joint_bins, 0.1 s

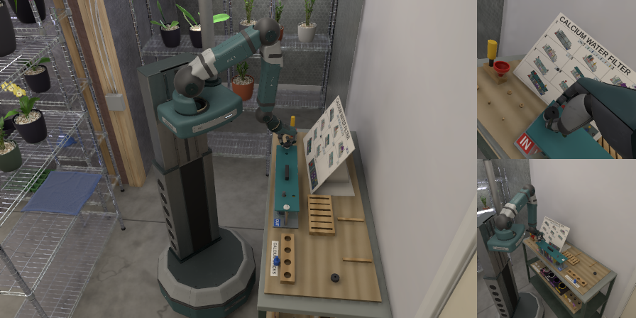R joints -69 57 130 -46 13, 192 402 140, -11 10 -99, 52 85 3, 13, tips 12 27 125, 16 67 126, 7 44 70. Torso joints 880. Base. Camera 1232 -623 1236, -63 45 -63, 60 80 -3

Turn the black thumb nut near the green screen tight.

128 128 128 128 128 52 126 127 128 130 128 128 128 128 128 128 128 128 128
